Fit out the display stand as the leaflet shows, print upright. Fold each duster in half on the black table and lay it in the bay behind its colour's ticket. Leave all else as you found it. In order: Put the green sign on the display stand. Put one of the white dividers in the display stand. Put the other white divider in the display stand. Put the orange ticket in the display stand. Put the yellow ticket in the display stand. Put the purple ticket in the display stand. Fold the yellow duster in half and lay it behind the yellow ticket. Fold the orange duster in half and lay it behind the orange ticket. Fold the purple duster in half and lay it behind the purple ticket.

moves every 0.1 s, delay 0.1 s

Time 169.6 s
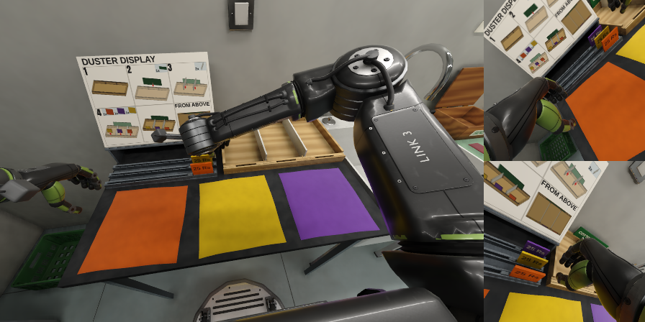C546 R477595352500598519504481598018t515530624i521564625m504564625r488565622l473567609e549527319 L404590305500600500496500400050t515486625i521421625m504421625r488420622l473418609e370548213 E492547

R479510493501488500500
R489515496500493500500
R496516498e493508501
R499510499
R501503499
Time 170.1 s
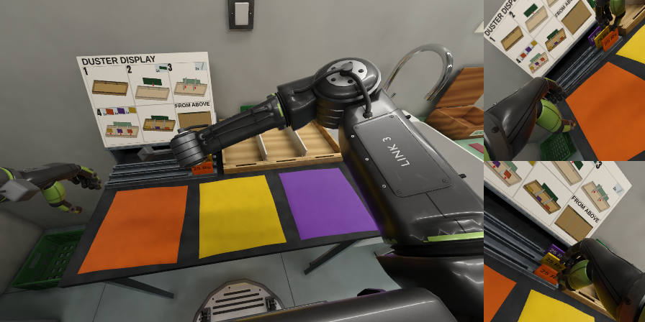C546 R467601349497598520486480597018t515530624i521564625m504564625r488565622l473567609e544531319 L404590305500600500496500400050t515486625i521421625m504421625r488420622l473418609e370548213 E492547

hold
hold
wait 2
R502498499
hold
hold
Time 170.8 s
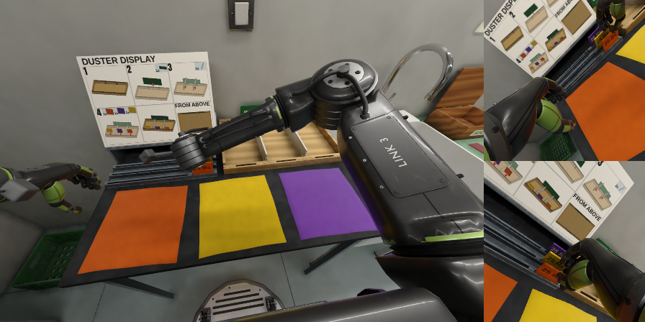C546 R467602349497598520486479597018t515530624i521564625m504564625r488565622l473567609e543532319 L404590305500600500495500400050t515486625i521421625m504421625r488420622l473418609e370548213 E492547

hold
R501508499
R501517499
R500520498
R500518498
R501511498
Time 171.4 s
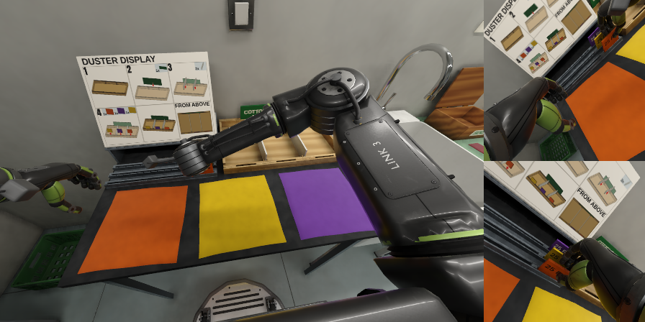C546 R466608349497598520486479597018t515530624i521564625m504564625r488565622l473567609e542535320 L404590305500600500496500400050t515486625i521421625m504421625r488420622l473418609e370548213 E492547

hold
hold
hold
Rt502513499i500496500m500496500
hold
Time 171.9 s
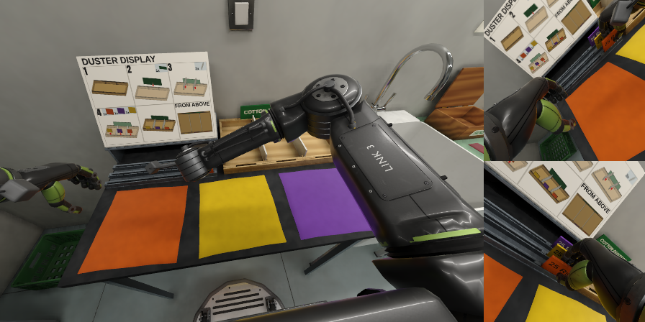C546 R466611349497598520486479597018t515530624i521564625m504564625r488565622l473567609e542538320 L404590305500600500495500400050t515486625i521421625m504421625r488420622l473418609e370548213 E492547

hold
hold
Rt500504500m500499500
Rt499505499i501497500m500498499
Rt499506499m499497499
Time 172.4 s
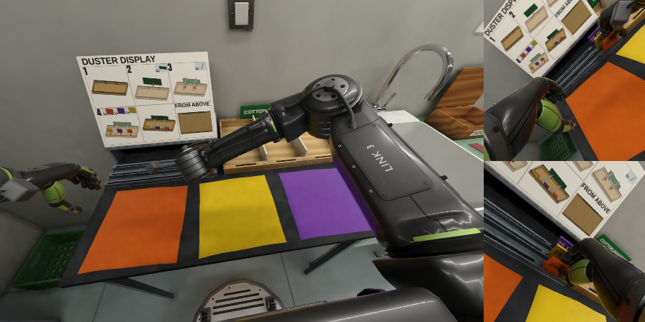C546 R466611349497598520486479597004t516542624i521561625m504561626r488565622l473567609e542538320 L404590305500600500496500400050t515486625i521421625m504421625r488420622l473418609e370548213 E492547

Rt499506498i501495500m499496499
Rt499507497i500495499m500495499
Rt499507496i499494498
Rt499507495i498495497m501495498
hold
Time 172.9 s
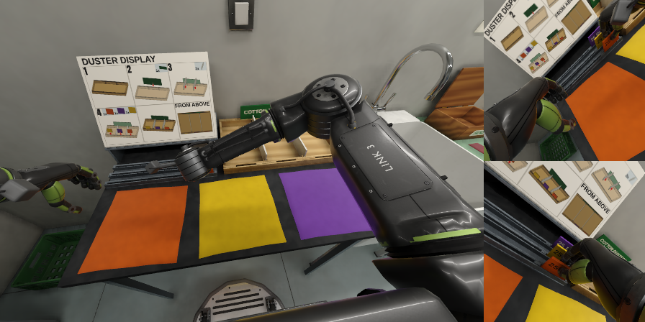C546 R466611349497598520486479597002t515542624i522559626m503559626r488565622l473567609e542537320 L404590305500600500496500400050t515486625i521421625m504421625r488420622l473418609e370548213 E492547

R501497499
R501487499e500490498
R501476499e502483497
R503464499e506478496
R507459501e512477496
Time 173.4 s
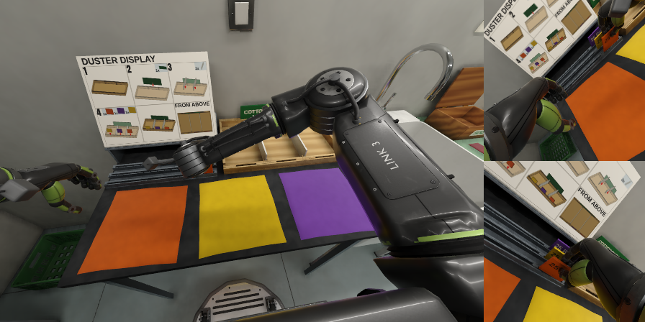C546 R466606349497598520486479597002t515542622i520559625m504558625r488565622l473567609e543534320 L404590305500600500495500400050t515486625i521421625m504421625r488420622l473418609e370548213 E492547

R520468503e523480497
R535480505501499500500e534485498
R547491507e545493499
R552497509e549497497
R554500509e550499494
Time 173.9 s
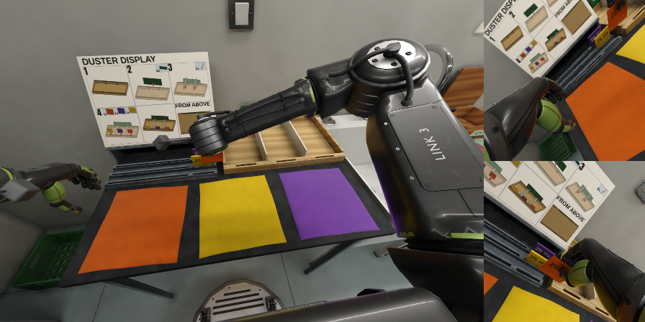C546 R480593351497598521485478597002t515542622i520559625m504558625r488565622l473567609e558525318 L404590305500600500495500400050t515486625i521421625m504421625r488420622l473418609e370548213 E492547

R554500508e551500490
R553499508e551502487
R553499509501500500500e551503483
R554500509e550504479
R555500509e548507476
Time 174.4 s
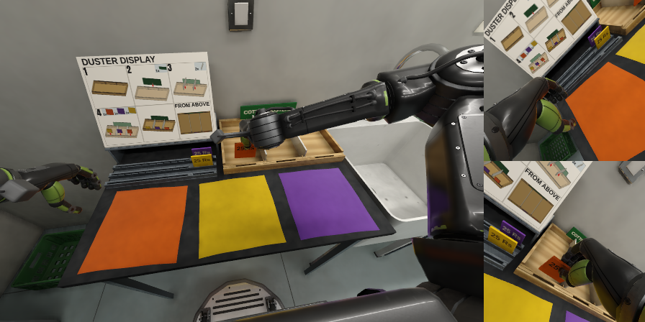C546 R508593357496598522485478596002t515542622i520559625m504558625r488565622l473567609e586525312 L404590305500600500495500400050t515486625i521421625m504421625r488420622l473418609e370548213 E492547

R554499509500499500500e547508472
R554500509e543510470
R555500509
R554499508501500500500e538522467
R554499508
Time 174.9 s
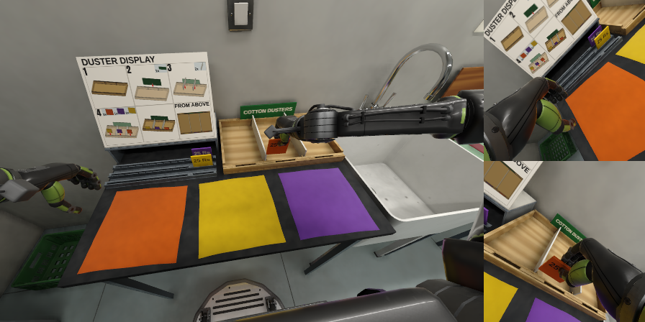C546 R537593362496597522484478596002t515542622i520559625m504558625r488565622l473567609e611530297 L403590305500600500496500400050t515486625i521421625m504421625r488420622l473418609e369548213 E492547

R554500509501500500500
R553499509
R554500509
R552500509501500499500
R549502508
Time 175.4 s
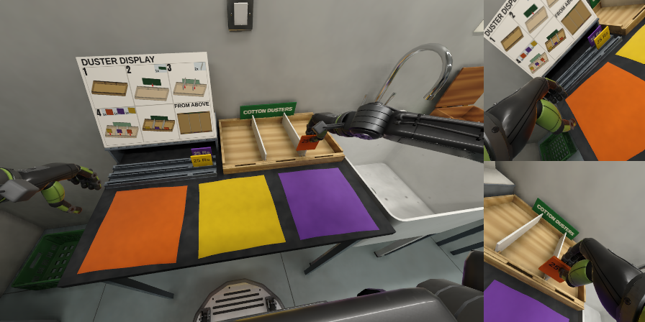C546 R566594367495597523484477596002t515542622i520559625m504558625r488565622l473567609e626541279 L403590305500600500495500400050t515486625i521421625m504421625r488420622l473418609e369548213 E492547

R538507506
R525514504
R512518502
R504518500
R501511500
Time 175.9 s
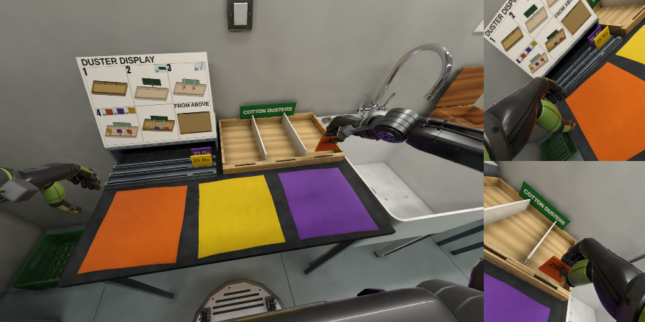C546 R584599370496597524484476596002t515542622i520559625m504558625r488565622l473567609e630546272 L403590305500600500496500400050t515486625i521421625m504421625r488420622l473418609e369548213 E492547

hold
hold
R500499499500499500500
hold
R500499499
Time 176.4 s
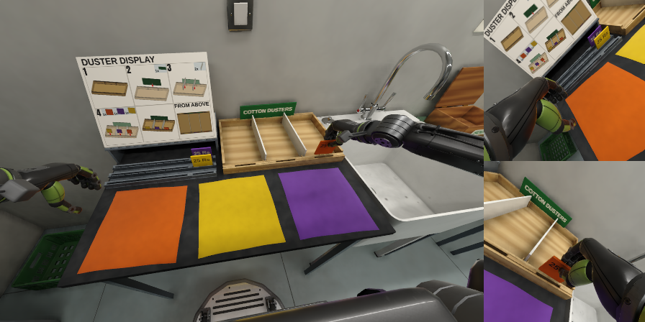C546 R584602370496597524483476596002t515542622i520559625m504558625r488565622l473567609e630546272 L403590305500600500495500400050t515486625i521421625m504421625r488420622l473418609e369548213 E492547

hold
hold
R499499500
hold
R499499499
hold
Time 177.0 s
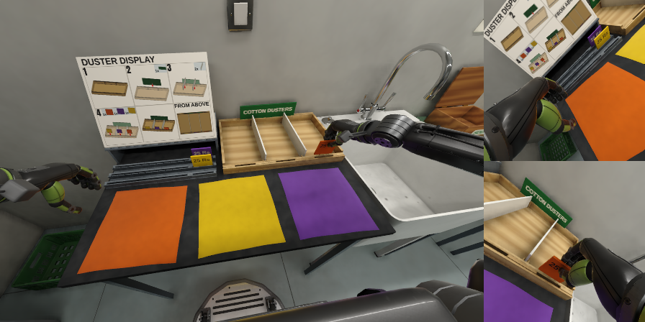C546 R584602370496597524483476596002t515542622i520559625m504558625r488565622l473567609e629546272 L403590305500600500495500400050t515486625i521421625m504421625r488420622l473418609e369548213 E492547

hold
R500499500
R500499499500500499500
R500500498500500496500
R499500498500501494500
R499501497500501493500
R499502497500500494500
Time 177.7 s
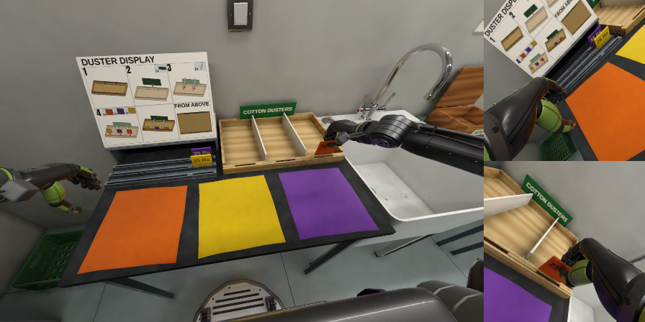C546 R584603370501597524482477596002t515542622i520559625m504558625r488565622l473567609e629546273 L403590305500600500495500400050t515486625i521421625m504421625r488420622l473418609e369548213 E492547

R500504498500500496500
R499505499500500498500
R497505499
R497504499500500501500
R499502499499500502500
